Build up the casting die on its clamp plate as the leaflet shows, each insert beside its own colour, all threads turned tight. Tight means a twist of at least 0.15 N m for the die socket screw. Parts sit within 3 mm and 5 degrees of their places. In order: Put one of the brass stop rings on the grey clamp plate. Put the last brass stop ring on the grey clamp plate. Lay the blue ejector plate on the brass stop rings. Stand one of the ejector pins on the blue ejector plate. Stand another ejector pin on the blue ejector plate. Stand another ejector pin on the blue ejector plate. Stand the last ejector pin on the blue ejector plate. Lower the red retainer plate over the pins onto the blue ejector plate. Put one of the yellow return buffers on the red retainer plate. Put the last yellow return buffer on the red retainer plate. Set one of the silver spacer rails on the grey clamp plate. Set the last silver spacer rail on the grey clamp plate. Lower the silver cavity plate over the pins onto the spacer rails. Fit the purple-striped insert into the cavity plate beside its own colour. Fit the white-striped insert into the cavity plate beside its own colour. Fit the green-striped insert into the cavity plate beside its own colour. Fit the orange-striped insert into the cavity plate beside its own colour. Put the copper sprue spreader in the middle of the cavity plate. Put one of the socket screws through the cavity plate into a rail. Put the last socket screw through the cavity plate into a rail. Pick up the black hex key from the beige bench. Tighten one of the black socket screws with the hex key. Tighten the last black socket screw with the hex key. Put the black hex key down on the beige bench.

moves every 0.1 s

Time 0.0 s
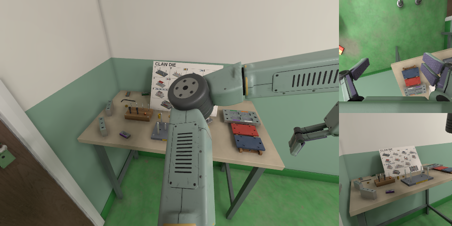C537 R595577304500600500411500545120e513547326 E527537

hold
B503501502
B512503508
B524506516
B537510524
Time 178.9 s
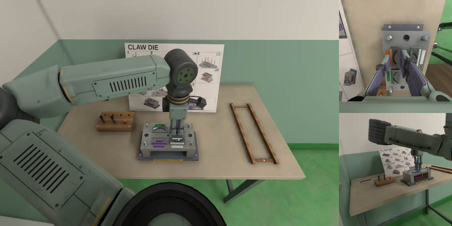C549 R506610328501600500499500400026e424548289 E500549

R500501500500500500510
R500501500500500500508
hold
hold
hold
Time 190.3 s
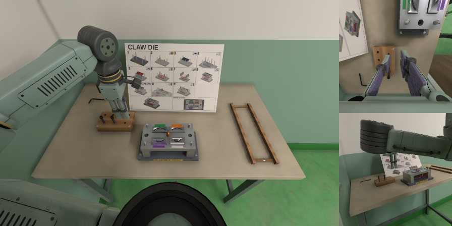C549 R455601340501600500499500400025e412557262 E500549

R454511519
R467516514
R482517508
R494511503
R499504501
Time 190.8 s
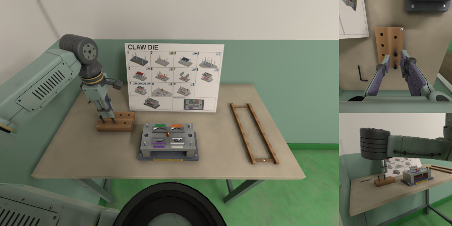C549 R440608346501600500499500400025e411562262 E500549

hold
R500500500
hold
hold
hold
R501507500
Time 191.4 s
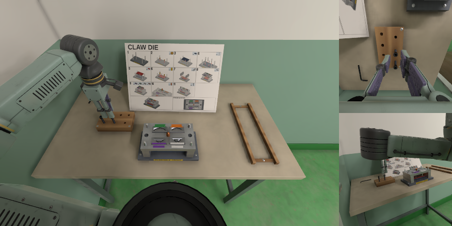C549 R440608346500600500499500400025e411561262 E500549

R501513500
R500514500
R500511500
R500506500
R500502500
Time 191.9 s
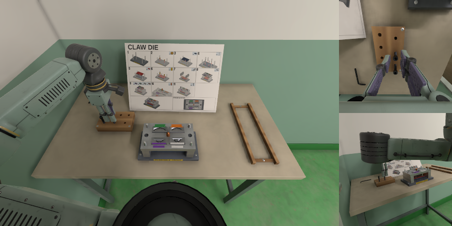C549 R440614346500600500499500400025e411564262 E500549

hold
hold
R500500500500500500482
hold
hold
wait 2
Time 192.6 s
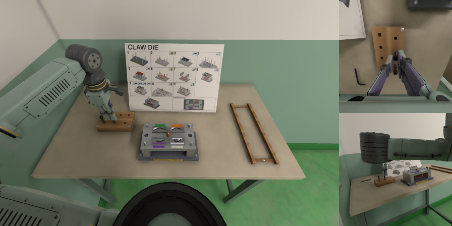C549 R440614346500600500499500400010e411564262 E500549

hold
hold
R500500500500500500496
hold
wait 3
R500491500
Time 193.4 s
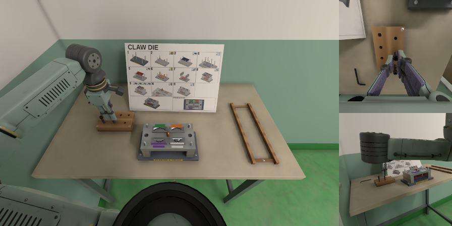C549 R440614346500600500499500400010e411564262 E500549

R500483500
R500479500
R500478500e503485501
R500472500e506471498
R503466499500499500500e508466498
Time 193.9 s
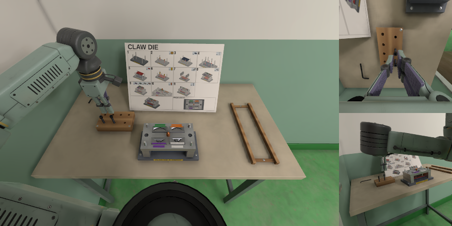C549 R440602346500600500499500400006e412555261 E500549

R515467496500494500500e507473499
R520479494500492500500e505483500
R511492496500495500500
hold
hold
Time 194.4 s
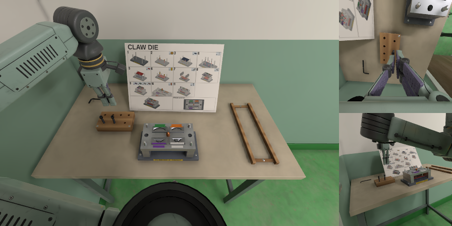C549 R445592345500600500508500400003e415547261 E500549

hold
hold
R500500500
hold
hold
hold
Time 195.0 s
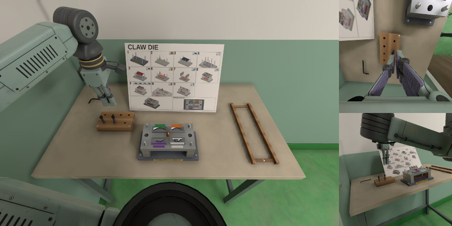C549 R445592345500600500508500400003e415547261 E500549

R499501500500509500527
R497503501500519500500
R495505502500527500500
R495507502500533500500
R495507502500537500500e499502499
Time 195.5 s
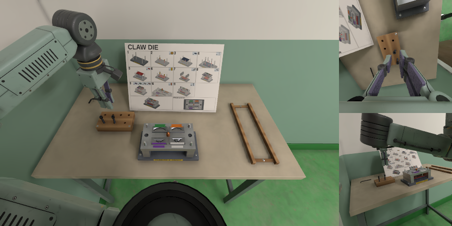C549 R444594345500600500470500405024e413552262 E500549

R494507502500538500500e500498497
R494507502500537501500e499504500
R495508502500535500500
R495508502500531500500e498508501
R496508501500524500500e501495497
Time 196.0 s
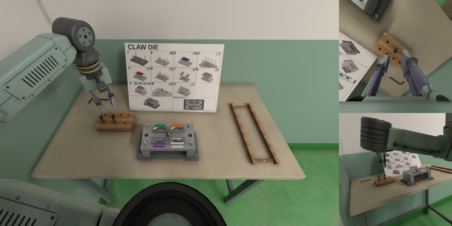C549 R441598346500600500417500444030e413555262 E500549

R498511500500515500500e501494497
R499515500500507500500
R500519500
R500518500
R500511500
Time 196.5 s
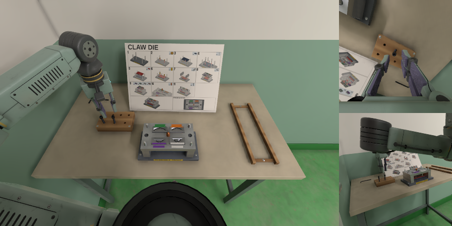C549 R440607346500600500410500457030e412556261 E500549

hold
R500500500
hold
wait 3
R500508500
R500515500500500501500
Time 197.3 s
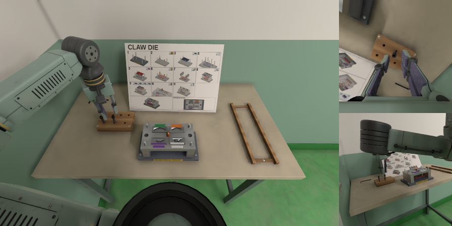C549 R440610346500600500410500457030e412557261 E500549

R500515500
R500512500
R500507500
hold
hold
R500500500500500500477
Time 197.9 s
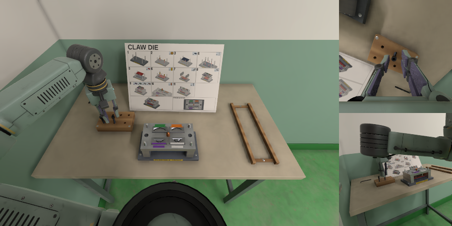C549 R440614346499600500410499457030e411559261 E500549

hold
hold
hold
hold
hold
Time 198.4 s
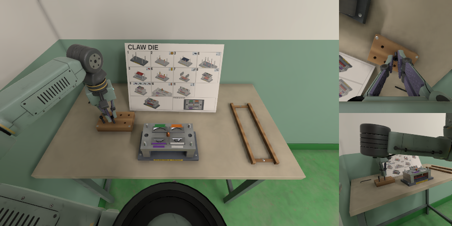C549 R440614346499600500410499457010e411559261 E500549

hold
R500500500500500500496
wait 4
R500492500
R500484500
R500480500
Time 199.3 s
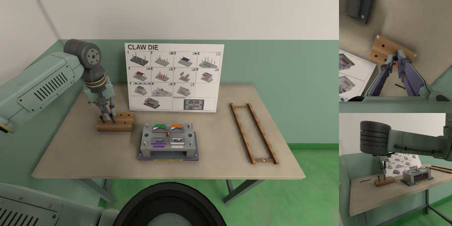C549 R440609346499600500410499457010e412558261 E500549

R500480500
R500474500
R502469499500499500500
R510469497500492500500
R519473494500483500500
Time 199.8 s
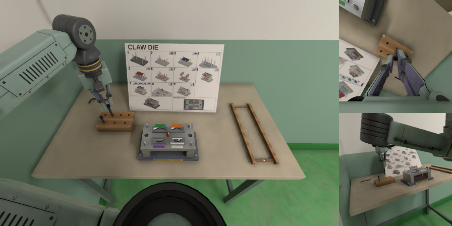C549 R443595346499600500414500449010e414550261 E500549

R532479491500473500500
R541485488500465499500e510473499
R545491486500461499500e510477501
R547494485500459499500e506490507
R547497486500459499500e503500514
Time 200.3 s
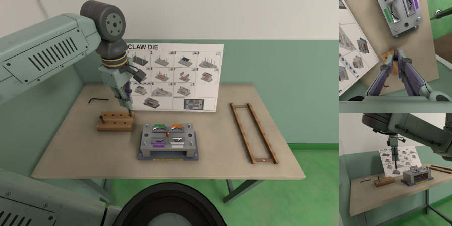C549 R466588338499600500466500406010e418539262 E500549

R547498486499459499500e503501517
R547499486499460499500e504501520
R547499486500460499500e506501523
R546499486500460499500e508500525
R546499486500459499500e510500528
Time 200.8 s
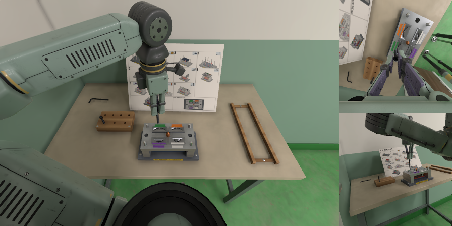C549 R489587331499600500534500406010e421539274 E500549

R546501486500460499500e512500530
R547502486500459499500e515500533
R544505487500461499500e517505537
R542508487499463499500e518507537
R530512491499474499500e513510528
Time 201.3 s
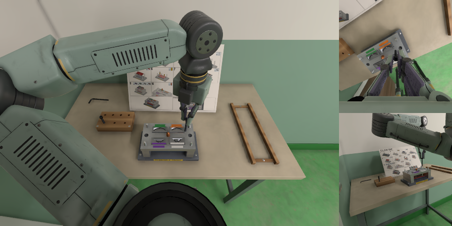C549 R515590323500600499590500457010e430539292 E500549

R516514495500485500500e507508516
R506509498e502503506
R502503499500498499500
R500500500
hold
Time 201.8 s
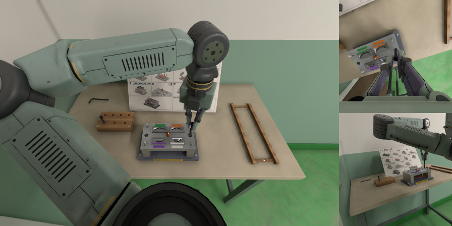C549 R518593322501600500594499465010e432542296 E500549

hold
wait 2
R500506500
R500511500
R500512500
R500511500
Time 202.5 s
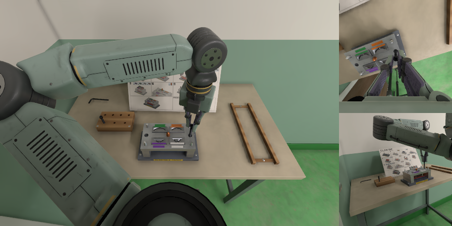C549 R518597322501600499594499465010e431543296 E500549

R500515500
R500520500
R500524500
R499523500
R500517500
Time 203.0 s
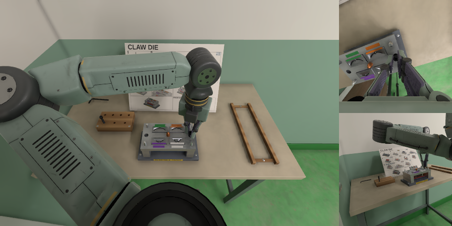C549 R518608322501600499594499465010e430547298 E500549

R500510500
R500504500
hold
hold
R500501500500500501510
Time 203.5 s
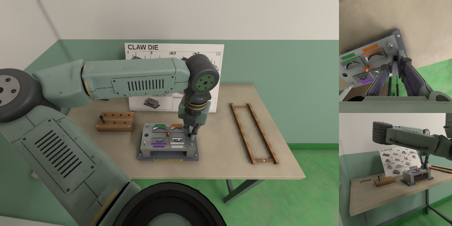C549 R518610322501600499594499465010e430548298 E500549

R500501500500500501506
hold
hold
hold
hold
R496491501500502500509
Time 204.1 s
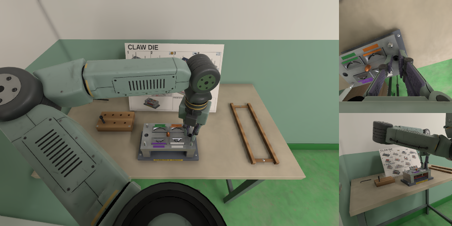C549 R518610322500600500594500465016e431547299 E500549

R489481503500506500500
R475478507500515500500
R462483510500523500500
R454489512500528500500
R452494513500530500500e479520470
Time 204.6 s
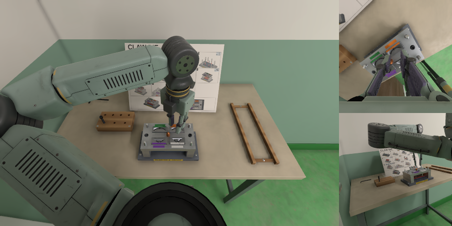C549 R502601326501600500578500437025e422553287 E500549

R451497513500531501500e483508467
R449499513500532501500e486498463
R449500513500532501500e489494464
R450500513500531501500e492497470
R450500514500531501500e494497474
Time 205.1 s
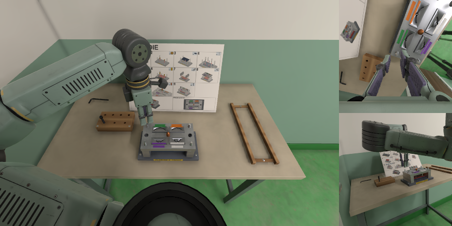C549 R475600334500600500529499404025e414555269 E500549

R451500513500531500500e495499478
R450500513500532500500e497497481
R451501513501531501500e498497484
R451502514501531501500e497505490
R452504513500531501500e498503493
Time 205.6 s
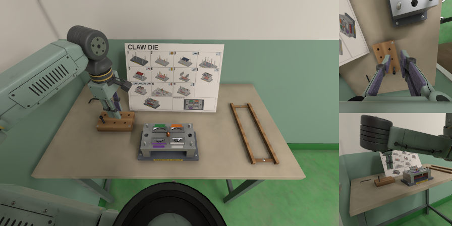C549 R448601341500600500472500404025e412555260 E500549

R453507513500530501500e500498495
R458510512501527501500e499504498
R472513508501518500500e498509500
R485515505500510500500e498509500
R494510502e499506501
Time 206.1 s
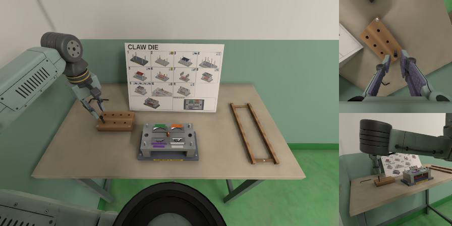C549 R429606346501600500436500423025e411558258 E500549

hold
R501500500501500501500
hold
hold
hold
hold
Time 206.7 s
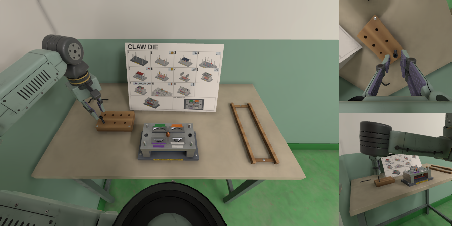C549 R429607346500600500435500424025e411558258 E500549

R499508501
R499515502
R500516502
R500512500
R500507499
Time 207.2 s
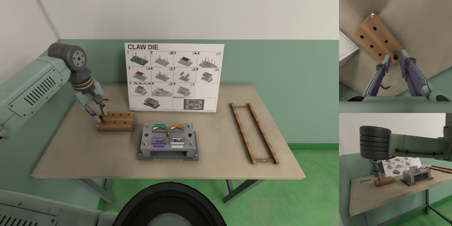C549 R429613347500600500435500424025e411561258 E500549

hold
hold
hold
R500499500499500500482
hold
hold
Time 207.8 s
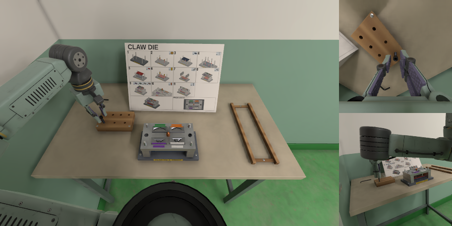C549 R429614347500600499435499424020e411561259 E500549

hold
hold
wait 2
R500501500500500500497
R500501500500500500497
R500501500500500500497
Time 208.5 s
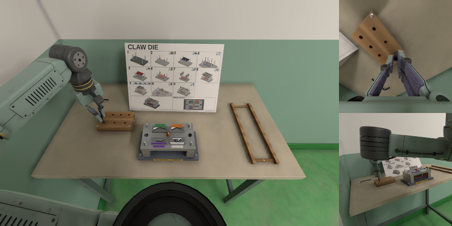C549 R429614347500600499435499424009e411561259 E500549

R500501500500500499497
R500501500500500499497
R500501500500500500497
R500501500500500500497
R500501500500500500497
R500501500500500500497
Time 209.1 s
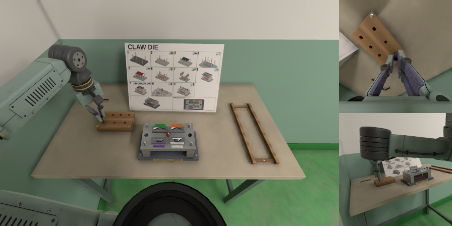C549 R429614346500600500435500424009e411562259 E500549

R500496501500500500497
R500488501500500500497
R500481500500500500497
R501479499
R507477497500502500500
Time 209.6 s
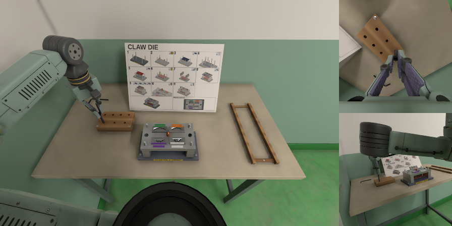C549 R429607346500600500435500424010e411558259 E500549

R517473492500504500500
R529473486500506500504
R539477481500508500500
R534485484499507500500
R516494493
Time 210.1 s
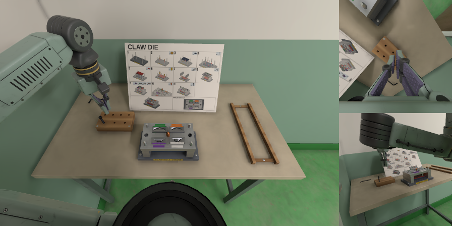C549 R444594339499600500427499431003e413551257 E500549

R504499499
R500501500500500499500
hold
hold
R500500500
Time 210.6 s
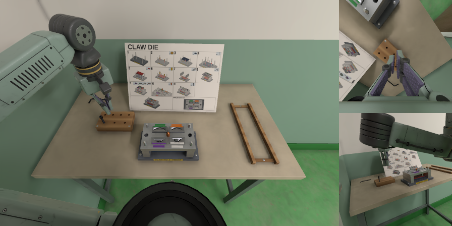C549 R445594339500600500427500432004e413551257 E500549

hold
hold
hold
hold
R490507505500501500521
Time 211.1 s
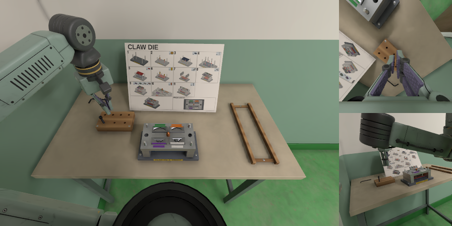C549 R445594339500600500427500432004e413551257 E500549

R478514510500502500500
R469520514500503500500
R466523516500504500500
R474523513501503500500
R485520507501502501500
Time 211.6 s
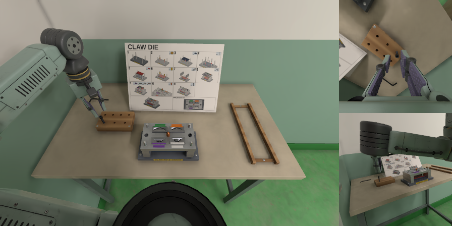C549 R430605346501600500423500436025e411559259 E500549

R493511502
R498503501
hold
hold
hold
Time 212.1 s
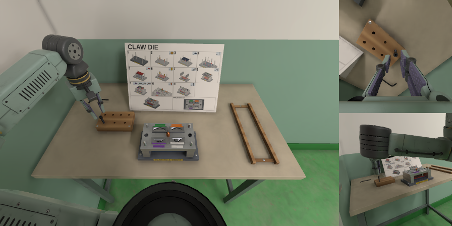C549 R428607346500600500423500436025e411560259 E500549

hold
hold
R501508500
R501515500500500499500
R500516500
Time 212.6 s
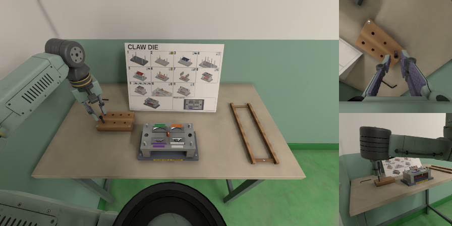C549 R429611346500600500423500436025e411562259 E500549

R500512499
R500507499
hold
hold
hold
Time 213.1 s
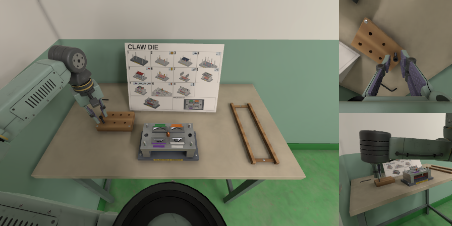C549 R429614346501600500423500436025e410564258 E500549

R500500500500500500475
hold
hold
hold
hold
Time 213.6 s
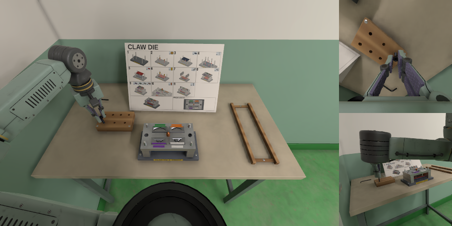C549 R429614346501600500423500436011e410564258 E500549

hold
hold
hold
R500498500
R500495500
R500494500
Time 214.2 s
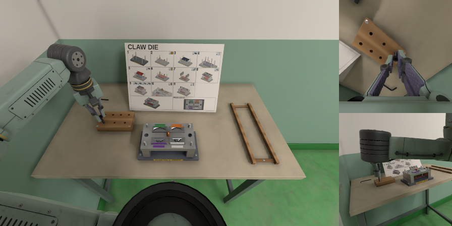C549 R429613346500600500423500436010e410563258 E500549

R500495500
R500497500
R500498500
hold
hold
hold
